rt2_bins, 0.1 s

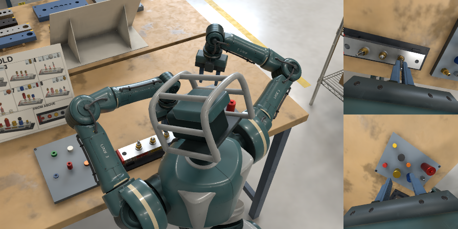R 341 -341 146, 0 0 -100, -83 -55 0, 48. L 291 -93 91, 0 0 -100, -20 -98 0, 7. Base. Camera -429 535 1138, 52 -47 -72, -64 -76 3

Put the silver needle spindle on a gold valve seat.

0 128 128 128 128 128 128 144 129 128 127 128 128 128 255 128 128 128
